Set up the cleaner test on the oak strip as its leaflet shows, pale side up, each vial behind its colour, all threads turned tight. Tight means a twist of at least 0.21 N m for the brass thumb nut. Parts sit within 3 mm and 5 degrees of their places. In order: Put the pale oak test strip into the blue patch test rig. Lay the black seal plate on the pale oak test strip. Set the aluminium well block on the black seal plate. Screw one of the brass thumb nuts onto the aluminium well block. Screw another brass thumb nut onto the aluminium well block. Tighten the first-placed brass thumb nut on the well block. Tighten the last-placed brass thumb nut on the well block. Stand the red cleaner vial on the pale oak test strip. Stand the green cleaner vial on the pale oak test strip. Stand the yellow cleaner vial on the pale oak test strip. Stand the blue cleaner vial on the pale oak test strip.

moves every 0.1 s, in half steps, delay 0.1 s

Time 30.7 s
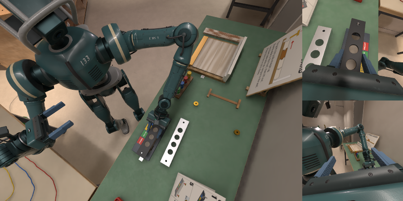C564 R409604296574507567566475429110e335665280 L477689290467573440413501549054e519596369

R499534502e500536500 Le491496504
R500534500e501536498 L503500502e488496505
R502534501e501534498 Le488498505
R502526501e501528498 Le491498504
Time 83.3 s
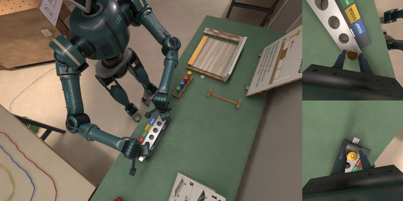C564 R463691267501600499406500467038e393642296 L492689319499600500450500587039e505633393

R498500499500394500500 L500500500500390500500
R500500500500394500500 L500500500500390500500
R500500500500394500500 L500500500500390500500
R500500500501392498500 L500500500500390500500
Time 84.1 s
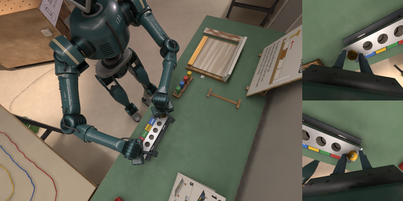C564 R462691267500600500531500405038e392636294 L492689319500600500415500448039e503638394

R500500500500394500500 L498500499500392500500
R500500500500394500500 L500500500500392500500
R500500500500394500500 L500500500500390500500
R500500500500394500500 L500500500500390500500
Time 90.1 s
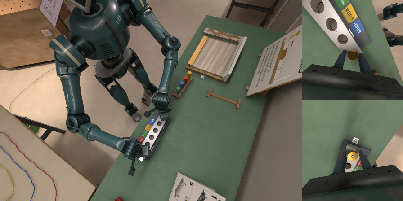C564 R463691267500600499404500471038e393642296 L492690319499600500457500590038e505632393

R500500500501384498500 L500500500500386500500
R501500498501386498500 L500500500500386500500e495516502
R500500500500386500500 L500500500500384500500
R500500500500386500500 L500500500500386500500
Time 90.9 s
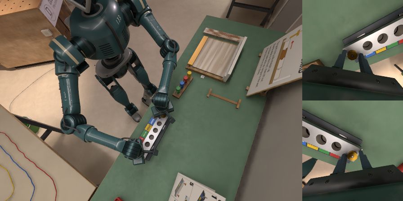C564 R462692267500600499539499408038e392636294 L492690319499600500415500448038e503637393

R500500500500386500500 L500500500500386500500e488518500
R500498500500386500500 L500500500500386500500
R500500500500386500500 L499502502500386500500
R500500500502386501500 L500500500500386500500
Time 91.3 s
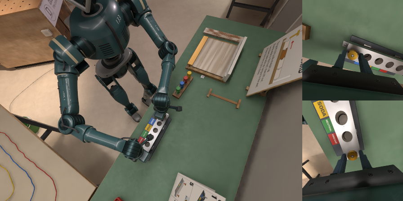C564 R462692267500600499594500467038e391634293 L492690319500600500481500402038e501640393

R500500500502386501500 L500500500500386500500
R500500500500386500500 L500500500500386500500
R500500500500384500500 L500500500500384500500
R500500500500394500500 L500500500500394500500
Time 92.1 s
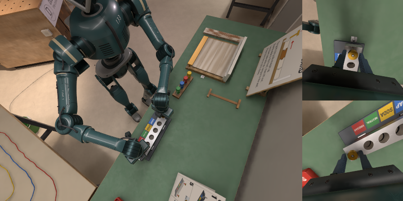C564 R462692267500600499570501572038e391631292 L492690319499600500581501442038e498644393

R500500500500502500482 L502500501500502500482
R500500500500508500500 L502500501500510500500
R500500500500522500500 L500500500500526500500
R500500500500558500500e501512503 L500500500500560500500e501496498
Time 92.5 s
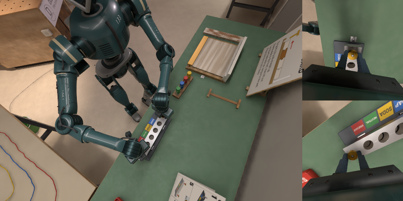C564 R462692267500600499575501566027e391631292 L492690319499600500576500435027e498644393

R500500500500592500500 L500500500500594500500
R500500500500610500500 L500500500500612500500
R500500500500614500500 L500502500501614498504
R500500500500614500504 L500502500501614498500
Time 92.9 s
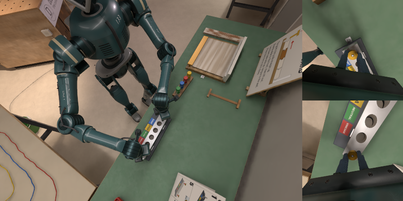C564 R462692267500600499600500499027e392634293 L492690319500600500512500401027e500641393

R500500500500614500500 L500502500500614500500
R500500500500616500500 L500502500500616500500
R502500501500614500500 L500502500500616500500e507492499
R502500501500616500500 L500502500500616500500
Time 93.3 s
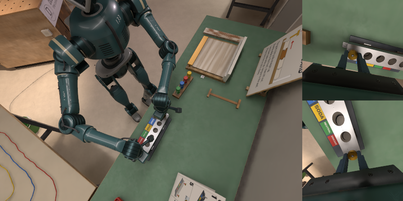C564 R462692267500600500566500425027e392636294 L492690319500600500434500425027e502638393

R502500501500614500500 L500502500500614500500
R502500501500614500500 L498502499500614500500
R503500499500616500500 L498502499500616500500
R503500499500614500500 L498502499500614500500
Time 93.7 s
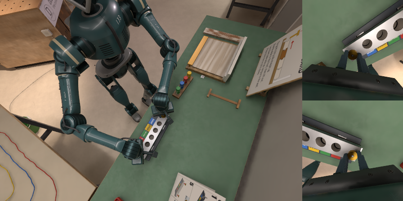C564 R462692267500600500489500401027e392638294 L492690319500600500400500498027e504635393

R503500499500612500500e504518509 L498502499500614500500
R501502498500614500500 L498502499500614500500e501494498
R501502498500614500500 L498502499500614500500
R501502498500616500500 L498502499500614500500
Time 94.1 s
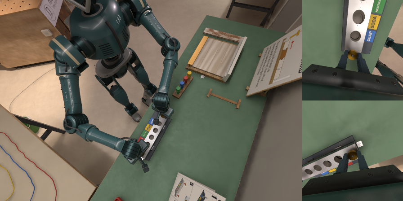C564 R462692268501600500419500441027e392641296 L492690319499600500431500572027e505633393

R501502498500616500500 L498502499500616500500
R501502498500616500500 L498502499500616500500
R501502498500614500500 L497502501500616500500
R499502497500614500500 L497502501500616500500
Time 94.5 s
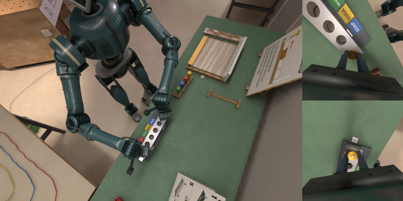C564 R463692268501600499402501520027e393644297 L492690319499600500507500600027e505631393

R499502497500616500500 L497502501500616500500
R499502497500616500500e511520513 L497502501500614500500e500500500
R499502497500616500500 L499502502500614500500
R498502499502614501500 L499502502500614500500
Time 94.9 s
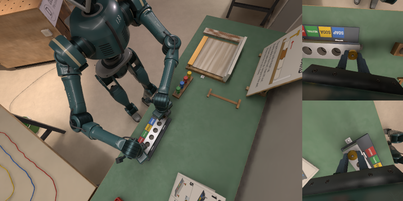C564 R463692267501600498449502586027e394648300 L492690319499600500579500562027e506629392

R498502499502606501500 L499502502500608500500
R498502499502570501500 L499502502500570500500
R498502499502526501500 L499502502500526500500
hold
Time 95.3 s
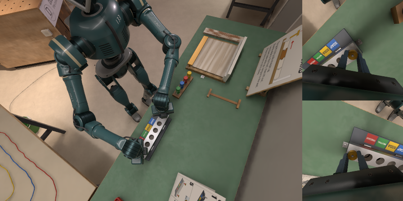C564 R463692267501600498498502600027e396650301 L492690319499600500599501515027e506628392

hold
L500500500500500500500
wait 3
R498502499500492500511 L499502502500490500511
R498502499500478500500 L499502502502476501500
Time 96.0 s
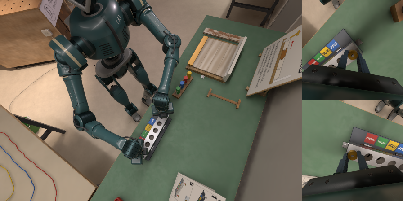C564 R463692267501600498496502600031e396650301 L492690319499600500599501517028e506628392

R500500500502442501500 L499502502502442501500
R500498500500406500500 L500500500500406500500
R500498500500388500500 L500500500500388500500
R502500501500386500500 L500500500500386500500
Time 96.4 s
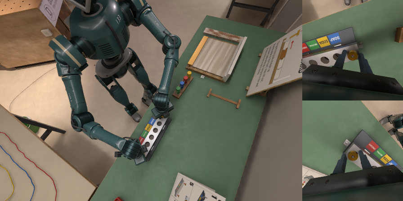C564 R462692267501600499442502581038e394647299 L492690319499600500573501568038e506629392

R502500501500386500500 L501500498500386500500
R500500500500384500500 L501500498500384500500
R500498500500386500500 L500500500500386500500
R500498500501386498500 L497500501500384500500
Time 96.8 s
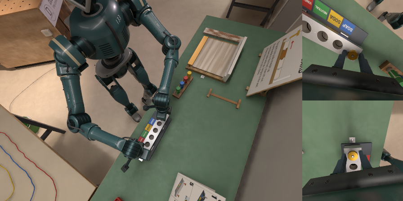C564 R462692267501600499401501511038e393643297 L492690319499600500499500600038e505630393

R500500500501386498500 L500500500500384500500e496514500
R500500500500384500500 L500500500501384498500
R500500500500386500500 L500500500500388500500
R500500500500384500500 L500500500500386500500
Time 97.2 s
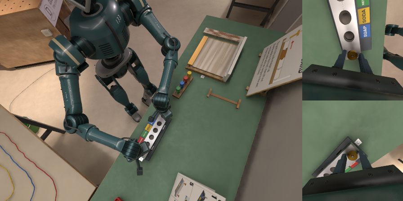C564 R462692267501600499425500434038e392640295 L491690319499600500425500566038e505633393

R500500500500386500500 L502500501500384500500
R500500500500384500500 L500500500500384500500
R500500500500384500500 L500500500500384500500
R501500498500386500500 L500500500500386500500
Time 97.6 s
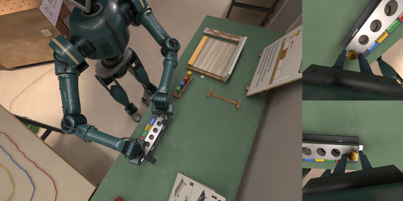C564 R462692267500600499499499400038e392637294 L492690319499600500401499489038e504635393

R500498500500386500500 L500500500500386500500e491518500
R500500500500386500500 L500500500500386500500
R500500500502386501500 L498500499500386500500
R500500500502386501500 L498500499500386500500
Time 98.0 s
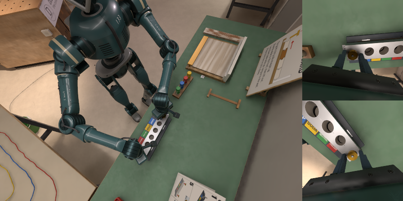C564 R462692267499600499573500432038e392634293 L492690319500600500442500419038e502638394

R500500500500386500500 L500500500500386500500
R500498500501384498500 L500500500500384500500
R500500500500386500500 L500500500500386500500
R501500498500386500500 L500500500502386501500
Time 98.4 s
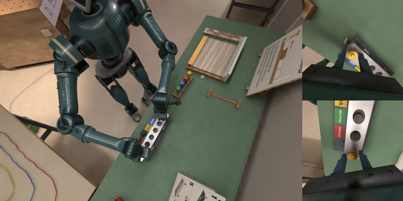C564 R462692267500600499600500509038e391632293 L492690319500600500522500402038e501641394

R500500500500388500500 L500500500502388501500
R500500500500394500500 L500500500500392500500e485518498
R500500500500432500500 L500500500500432500500
hold
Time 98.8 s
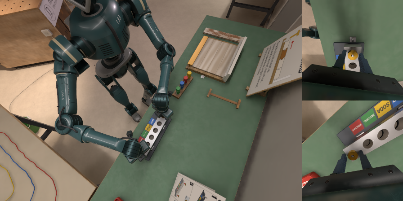C564 R462692267500600498571501571038e391631292 L492690319499600500579501439038e498643393

hold
hold
R500500500500508500482 L500500500500508500482
R500500500500522500500 L500500500500524500500
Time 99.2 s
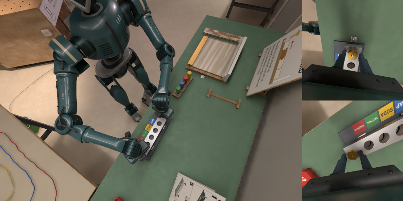C564 R462692267500600498571501571038e391631292 L492690319499600500579501439038e498643393

R500500500500558500500e502512504 L500500500501560498500
R500502500500594500500 L500500500500594500500
R500502500500612500500 L500500500500612500500
R500502500500616500500 L500502500500614500500
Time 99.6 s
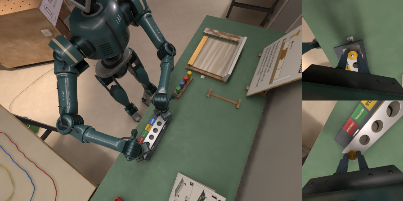C564 R462692267500600499598501520027e391633293 L492690319500600500532501405027e500641393

R500502500500614500500 L500502500500614500500
R500502500500614500504 L500502500500616500504
R502502501500616500500 L500502500500616500500
R502502501500616500500 L500502500500614500500e506494501
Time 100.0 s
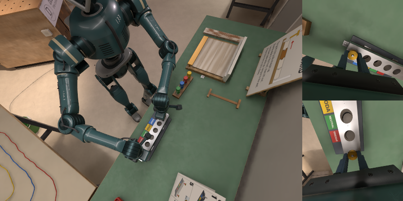C564 R462692267500600499581500441027e392635293 L492690319500600500451500413027e502637393

R502502501500614500500 L500502500500616500500
R502502501500614500500 L500502500500614500500
R503502499500614500500 L498502499500614500500
R503502499500614500500 L498502499500614500500
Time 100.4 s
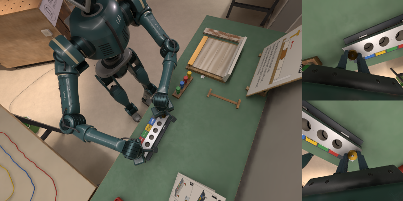C564 R462692267500600500510500401027e392637294 L492690319500600500403500477027e504635393

R503502499500614500500 L498502499500616500500
R503502499500614500500e502518508 L498502499500614500500
R503502499500616500500 L498502499500616500500
R501502498500614500500 L498502499500614500500
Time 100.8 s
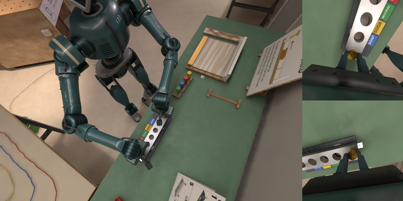C564 R462692268500600500433500426027e392640295 L492690319500600500418500557027e505632393

R502502497500614500500 L498502499500614500500e500496500
R502502497500614500500 L498502499500614500500
R502502497500614500500 L498502499500614500500
R499502497497616501500 L497502501500616500500
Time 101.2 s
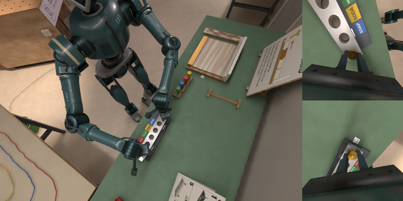C564 R462692268501600500400501500027e393642297 L492690319499600500487500599027e505631393

R499502497499614502500e506520510 L497502501500614500500
R499502497499612502500 L497502501500614500500
R499502497499614502500 L499502502500614500500
R499504497500614500500 L499502502500612500500
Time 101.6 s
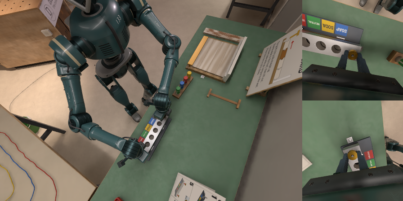C564 R463692268501600499433502574027e394646299 L492690319499600500565501576027e506629392

R498504499499614502500 L499502502500612500500
R497504498499606502500 L499502502500606500500
R497504498500568500500 L499502502500570500500
R498504499500526500500 L499502502500528500500
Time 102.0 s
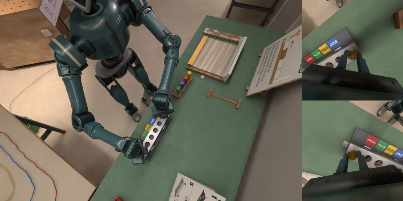C564 R463692267501600498496502600027e395649300 L492690319499600500599501517027e506627392

hold
hold
R500500500500500500500 L500500500500500500500
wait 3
R498502499500492500511 L499502502500490500511
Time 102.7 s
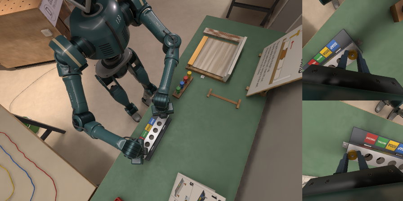C564 R463692267501600498498502600027e395649301 L492690319499600500599501514027e506627392

R498502499500476500500 L499502502500476500500
R498504499500440500500 L499502502500440500500
R500502500500408500500 L500500500500406500500
R500500500500390500500 L500500500500390500500
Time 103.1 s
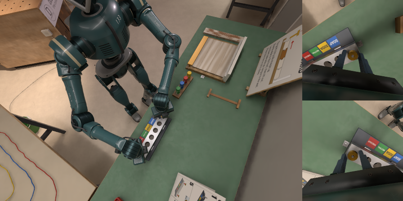C564 R463692267501600499460502592038e394647299 L492690319499600500586500551038e506628392

R500498500500386500500 L500500500500386500500
R500500500500386500500 L500500500500386500500
R500500500500384500500 L500500500500384500500
R500500500500386500500 L500500500500386500500
